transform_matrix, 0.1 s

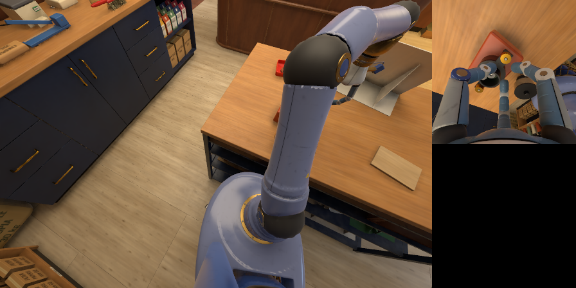R 496 -204 182, 1 0 -100, -97 26 -1, 30, tips 0 -23 146, 20 11 146, -20 12 146. Base. Head 8 62. Camera 4 160 628, 47 6 -88, 14 -99 0
matrix: -0.256 -0.967 0.005 0.496 -0.967 0.256 -0.001 -0.204 0.000 -0.005 -1.000 0.182; gripper: 0.030; thumb: 0.000 -0.023 0.146; index: 0.020 0.011 0.146; middle: -0.020 0.012 0.146
base: 0.000 0.000 0.000
head: 0.138 1.081

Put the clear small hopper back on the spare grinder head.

matrix: -0.023 -1.000 0.005 0.500 -1.000 0.023 0.000 -0.195 0.000 -0.005 -1.000 0.189; gripper: 0.031; index: 0.020 0.011 0.147
head: 0.135 1.080
